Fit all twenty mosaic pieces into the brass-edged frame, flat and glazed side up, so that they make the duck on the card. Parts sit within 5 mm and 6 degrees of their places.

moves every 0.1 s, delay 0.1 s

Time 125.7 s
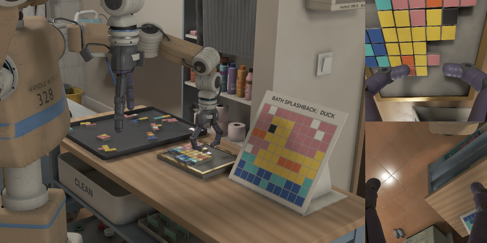C519 R475587509500600500506500600126t500426646i500574647e427515479 L526663660500600498576501565041t500529630i500471631e476574671

L464486537500508500500e476484551
L459494543500508500500
L458497544500508501500
L458498544500508501500
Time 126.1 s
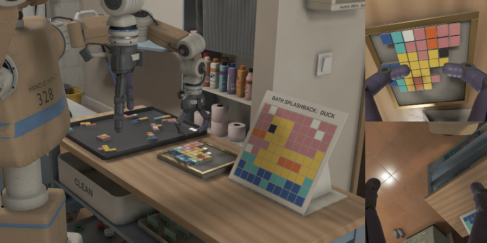C519 R474587510500600500506500600126t500426646i500574647e427515479 L513656674501600499582500557041t500529630i500471631e465566693

L458499543501508501500
L459499542501508501500
L459500542500509501500
L460508541500509500500
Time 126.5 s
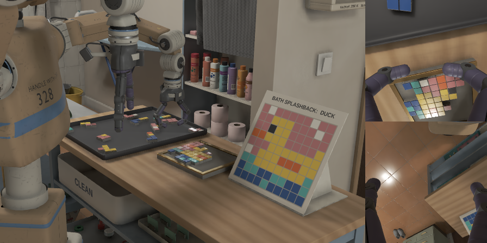C519 R474587510500600500506500600126t500426646i500574647e428515479 L495656694500600499589500546041t500529630i500471631e448566711

L466517535501507500500
L478526522501505500500
L491528508500503500500
L497523502
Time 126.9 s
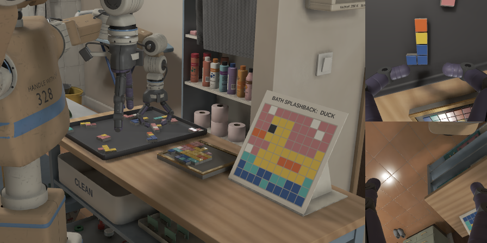C519 R474587510500600500506500600126t500426646i500574647e428515479 L481664709500600499593500536041t500529630i500471631e434570719

L499515500
L498506499
hold
hold
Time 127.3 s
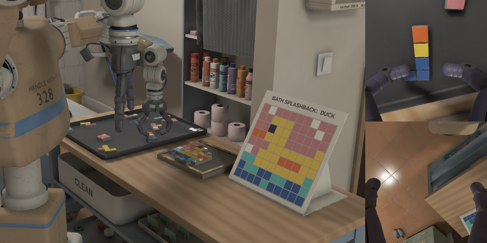C519 R475587510500600500506500600126t500426646i500574647e428515479 L481672710500600499594501535041t500529630i500471631e436573718

hold
hold
hold
L500498498
L501498498
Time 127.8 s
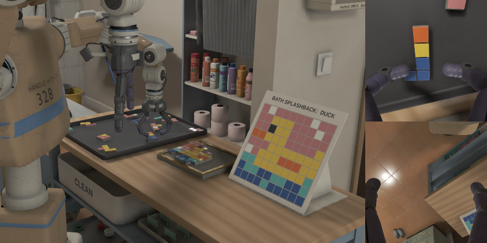C519 R475587510500600500506500600126t500426646i500574647e428515479 L481672710500600499594500535041t500529630i500471631e435573718

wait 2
L499498499
hold
L498498500t500499500i500501499
L494498503501500500500t500496499i500505498
L491498504t500499500i500501500
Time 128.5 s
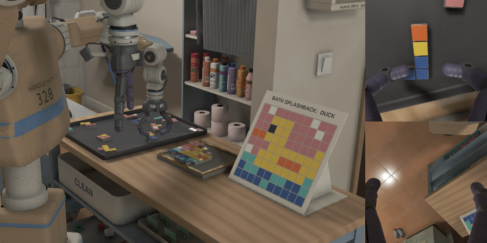C519 R475587510500600500506500600126t500426646i500574647e428515479 L481672709500600499594500535041t500529630i500471631e436573718

Lt500498499i500503499
Lt500501500i500500501
Lt500498499i500503499
Lt500499501i500502501
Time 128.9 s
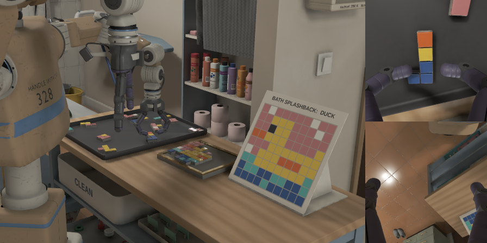C519 R474587510500600500506500600126t500426646i500574647e428515479 L479672711500600500594500535036t500527629i500474630e434573719

Lt500499500i500502500
L499500500t500496501i500504501
L499503500i500505500
L499504499t500496500
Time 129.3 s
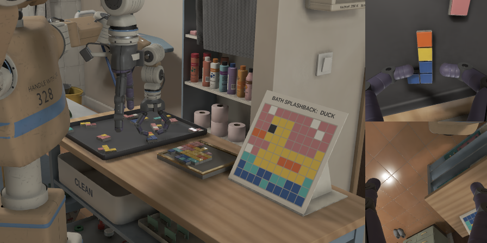C519 R475587510500600500506500600126t500426646i500574647e428515479 L479672711500600500594500535032t500525630i500477630e434573719

L499502499t500497500i500505500
Lt500497500i500505500
Lt500497500i500505500
Lt500497500i500505500
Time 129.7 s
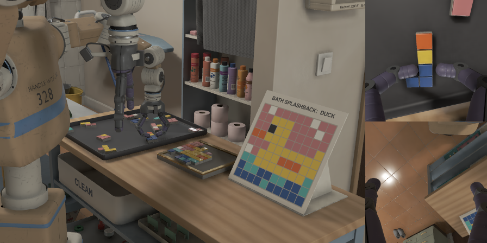C519 R475587510500600500506500600126t500426646i500574647e428515479 L479674711500600500594500535021t500520630i500483630e435573719

Lt500496500i500505500
Lt500496500i500505500
Lt500501500i500501500
Lt500499499i500504498
Lt500498498i500505497
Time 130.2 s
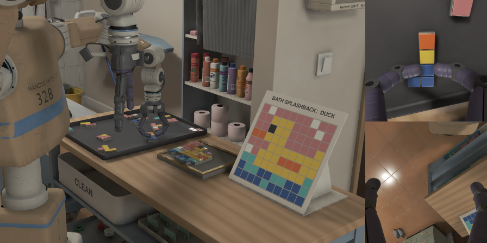C519 R475587510500600500506500600126t500426646i500574647e428515479 L479673711500600500594500535014t500518630i500487631e435573719

hold
Lt500496498i500506497
L499496499i500507497
L499490499t500495498
L499482499500502500500i500508496
L500471497500504500500t500494497i500509495
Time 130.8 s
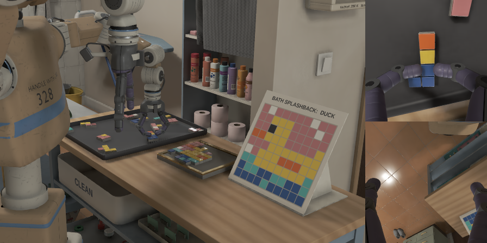C519 R475587510500600500506500600126t500426646i500574647e428515479 L479672711500600500594500535013t500517630i500487631e434573719

L505465489500510500500
L515473473500523500500
L524483459500533500500
L528491452500537501500e542488477
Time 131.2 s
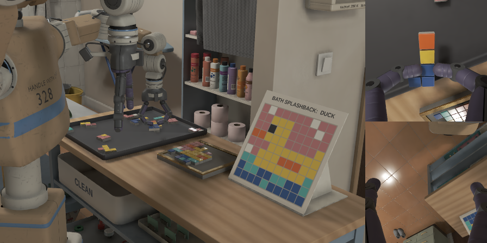C519 R474587510500600500506500600126t500426646i500574647e428515479 L482660705501600500599499517013t500517630i500487631e435570719

L528497449500538501500e545489471
L528498450500537500500
L527498451500537499500
L527498452500536499500
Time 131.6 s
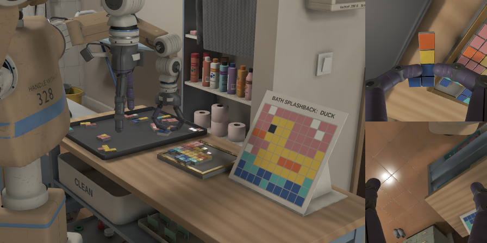C519 R475587510500600500506500600126t500426646i500574647e428514479 L495658684499600500592501461013t500517630i500487631e453565707

L528498451499531500500
L528498451499518500500
L529498450500507499500
L528499451
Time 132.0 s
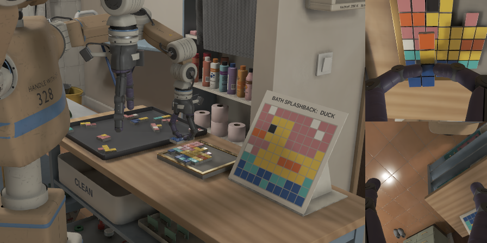C519 R475587510500600500506500600126t500426646i500574647e427514479 L508658662499600500567500425013t500517630i500487631e468564689

L525503456
L518510467
L511515480
L505515491
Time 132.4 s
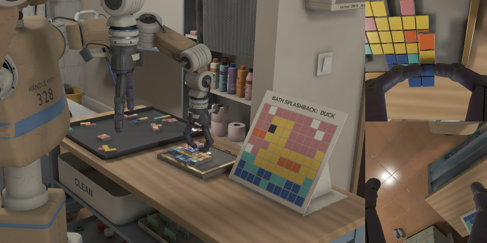C519 R475587509500600500506500600126t500426646i500574647e427514479 L519661643499600500566501425013t500517630i500487631e476568669

L500510499
hold
hold
hold
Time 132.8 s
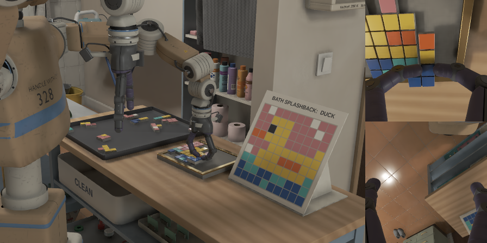C519 R475587509500600500506500600126t500426646i500574647e427514479 L520666641500600500566500425013t500517630i500487631e477572665

hold
hold
L498499501
L497499502
hold
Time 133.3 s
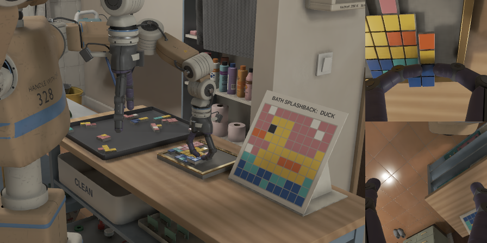C519 R475587509500600500506500600126t500426646i500574647e427514479 L520666641500600500566500425013t500517630i500487631e477572665

hold
hold
L499503500500500501500
L499507501499500501500
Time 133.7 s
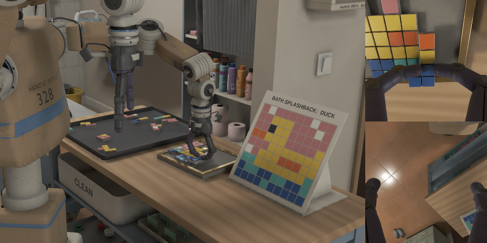C519 R475587509500600500506500600126t500426646i500574647e427514479 L520666641500600500566500425013t500517630i500487631e477572665

L499507501
L498504500
L497502500
L497500501
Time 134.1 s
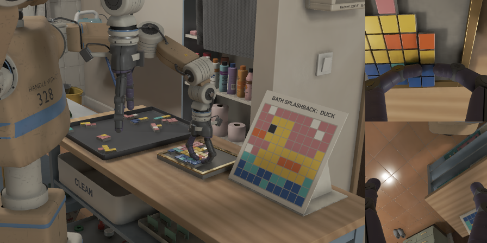C519 R475587509500600500506500600126t500426646i500574647e427514479 L520669641499600499566500425013t500517630i500487631e477574664

hold
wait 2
Lt500497499i500505498
Lt500501500i500501500
Lt500502500i500498500
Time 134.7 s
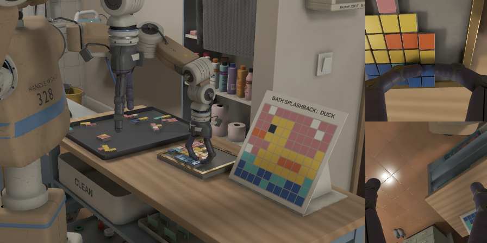C519 R475587509500600500506500600126t500426646i500574647e427514479 L520670642499600499566500425013t500517630i500487631e477574665

Lt500504500i500495500
Lt500503500
Lt500501500
hold
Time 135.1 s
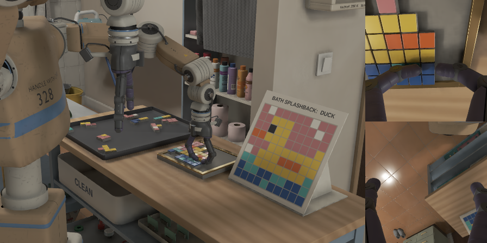C519 R475587509500600500506500600126t500426646i500574647e427514479 L520670642499600499566500425020t500521631i500484631e477574665

hold
L498496500
L498492500
L498486501i500498500
L499479501t500499500
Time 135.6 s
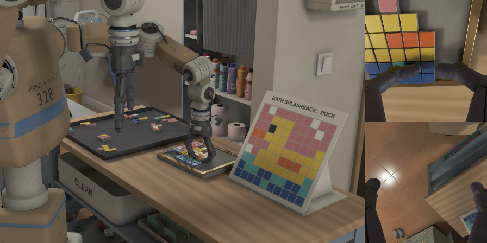C519 R475587509500600500506500600126t500426646i500574647e427514479 L520668642499600499566500425021t500520630i500483631e477573665

L499473500
L498468500501500500500
L498473500
L498487500500500500500
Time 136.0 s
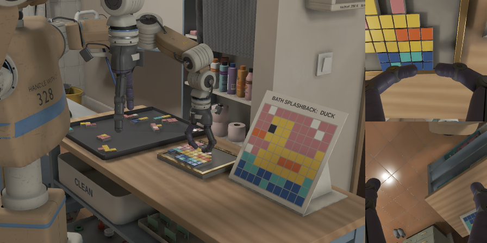C519 R475587509500600500506500600126t500426646i500574647e427514479 L520657642500600500566500425022t500519630i500481631e477566667

hold
hold
hold
Lt500506506i500494506
Lt500523515i500477515
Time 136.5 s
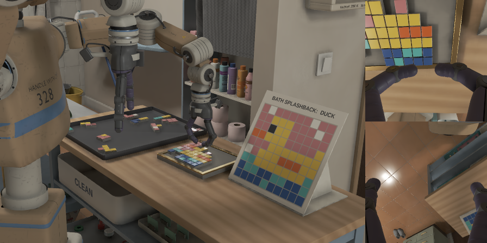C519 R475587509500600500506500600126t500426646i500574647e427514479 L520654642500600500566500425022t500519630i500481631e476564668

Lt500539516i500458516
Lt500542509i500453509
Lt500532501
Lt500518498i500483498
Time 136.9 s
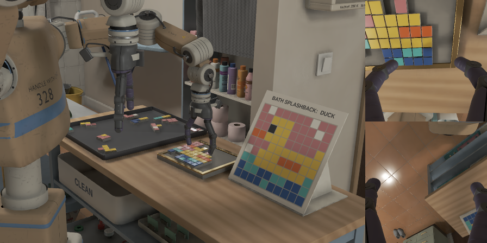C519 R475587509500600500506500600126t500426646i500574647e427514479 L520654642500600500566500425097t500557648i500443649e476564668

hold
hold
L498494501
L497487502
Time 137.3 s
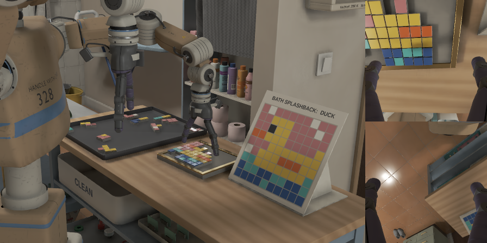C519 R475587509500600500506500600126t500426646i500574647e427514479 L520654642500600500566500425126t500574646i500426647e476564668

L494480507500502500500
L489476514500505500500
L482481525500506500500e488483527
L475491535500507500500
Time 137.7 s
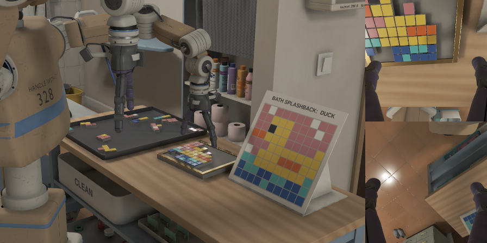C519 R475587509500600500506500600126t500426646i500574647e427514479 L518647645500600500563500422126t500575646i500426647e474559673

L472499539500508501500
L473503539500508501500
L476504535500508501500
L479503528500506500500
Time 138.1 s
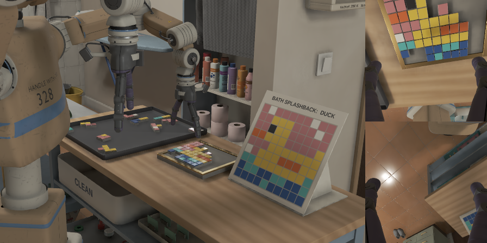C519 R474587510500600500506500600126t500426646i500574647e427514479 L507646661500600500554500416126t500575646i500426647e466556690

L487501515500503500500
L495500505
hold
hold
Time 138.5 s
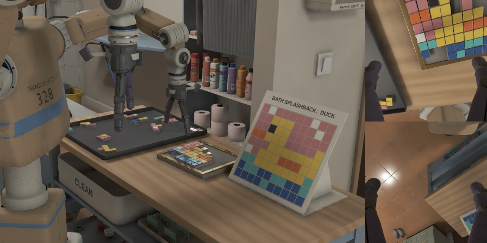C519 R474587510500600500506500600126t500426646i500574647e427514479 L501647669500600500548499412126t500575646i500426647e460557698

hold
hold
L499498499
hold
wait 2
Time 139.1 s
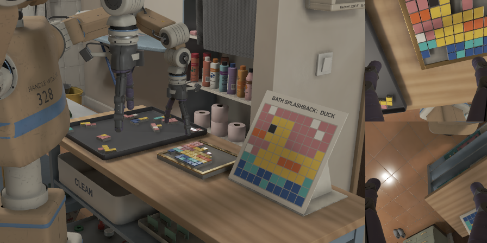C519 R475587510500600500506500600126t500426646i500574647e427514479 L501647669500600500548500413126t500575646i500426647e460557698

B498501504
B490506515
L498498500 B479513531
B469518546
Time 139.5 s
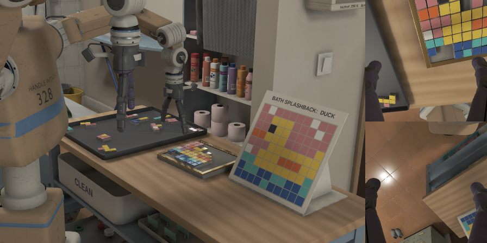C519 R475587513499600500503500600126t500426646i500574647e428514481 L496647674500600500551500414126t500575646i500426647e456557700

B462522557
B458524564
B456525567
B457524564
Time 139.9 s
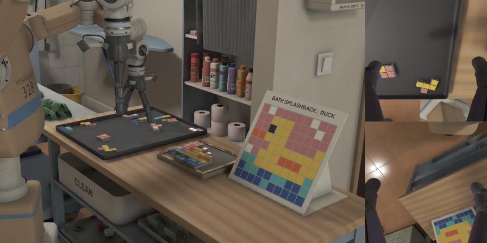C519 R467587540500600500485500599126t500426646i500574647e428514497 L460647702500600500566499425126t500575646i500426647e420557719

B461522558
B470518546
B479513531
B490506515
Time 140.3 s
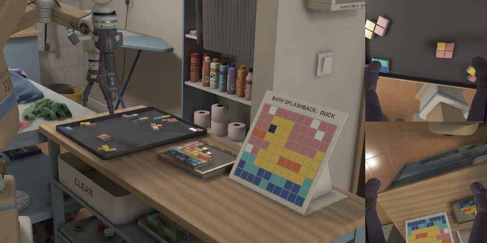C519 R458587562500600499469500595126t500426646i500574647e427515514 L425647720501600500577499436126t500575646i500426647e380557731

hold
hold
hold
hold
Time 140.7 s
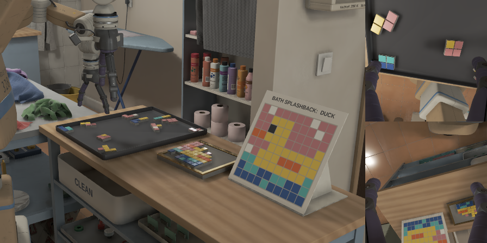C519 R459587563499600500468500595126t500426646i500574647e426515517 L423647721500600500578500438126t500575646i500426647e374557731

hold
hold
hold
hold
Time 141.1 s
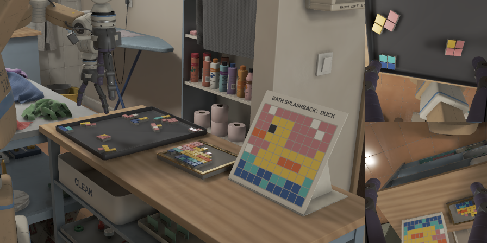C519 R458587563500600500468500595126t500426646i500574647e426514517 L422647721500600500578500437126t500575646i500426647e373557732

hold
L483501500498503498500
L467505502496506495500
L462515502495508494500
